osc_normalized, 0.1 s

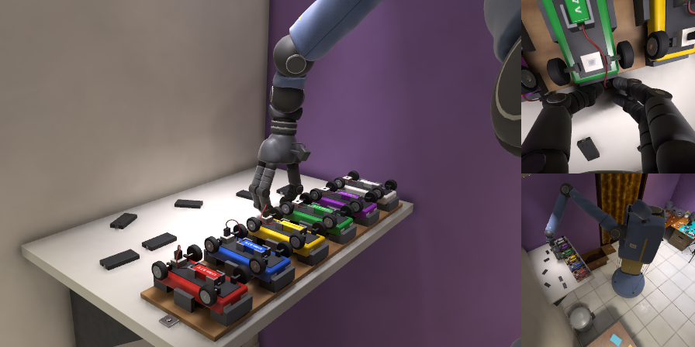R 283 -860 831, 7 14 -99, 83 54 13, 13, tips 0 -19 177, 15 17 178, -15 17 178. Base. Camera 356 109 1231, -4 -95 -31, -100 3 3

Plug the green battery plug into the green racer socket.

[0.000, 0.000, 0.000, 0.000, 0.000, 0.000, 0.91, 0.000, 0.042, -0.001, 0.000, -0.029, 0.003, 0.000, -0.032, 0.000, 0.000, 0.000, 0.000]
